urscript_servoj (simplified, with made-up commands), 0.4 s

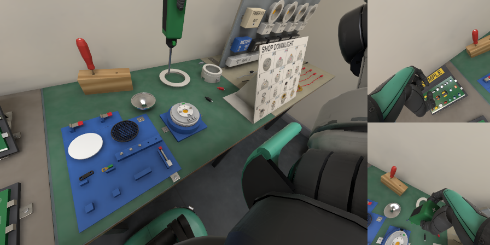R joints 148 63 -95 107 89 -94 52, 506 -261 1133, 1 1 -100, 98 -17 1, 36, tips 15 19 125, 24 70 125, 6 71 125, -10 43 56, -22 42 51. L joints 136 63 -88 103 87 -88 40, 545 265 1102, 0 0 -100, -100 0 0, 6, tips 18 -32 107, 18 -62 108, 7 -43 74, -10 -40 66, -21 -39 60. Torso joints 152. Base. Head -35 39. Camera 175 -49 1185, 46 -45 -77, -56 -82 14
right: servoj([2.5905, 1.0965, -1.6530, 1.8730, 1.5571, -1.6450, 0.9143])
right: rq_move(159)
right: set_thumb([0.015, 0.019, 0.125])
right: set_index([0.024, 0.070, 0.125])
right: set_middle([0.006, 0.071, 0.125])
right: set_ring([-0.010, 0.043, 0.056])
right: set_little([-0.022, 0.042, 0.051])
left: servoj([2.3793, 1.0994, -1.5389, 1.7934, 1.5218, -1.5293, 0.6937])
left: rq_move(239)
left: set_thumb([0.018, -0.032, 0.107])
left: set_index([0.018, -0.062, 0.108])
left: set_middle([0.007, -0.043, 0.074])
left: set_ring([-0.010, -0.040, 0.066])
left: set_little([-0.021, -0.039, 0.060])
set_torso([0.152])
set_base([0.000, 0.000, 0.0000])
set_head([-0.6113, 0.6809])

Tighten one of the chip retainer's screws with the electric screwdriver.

right: servoj([2.6344, 1.4406, -1.6727, 2.2132, 1.5578, -1.6669, 0.8877])
right: rq_move(199)
right: set_thumb([0.017, 0.049, 0.116])
right: set_index([0.022, 0.055, 0.121])
right: set_middle([0.006, 0.055, 0.120])
right: set_ring([-0.010, 0.044, 0.055])
right: set_little([-0.021, 0.041, 0.051])
left: servoj([2.3835, 1.0996, -1.5365, 1.7937, 1.5227, -1.5331, 0.6933])
left: rq_move(238)
left: set_middle([0.006, -0.043, 0.074])
set_torso([0.151])
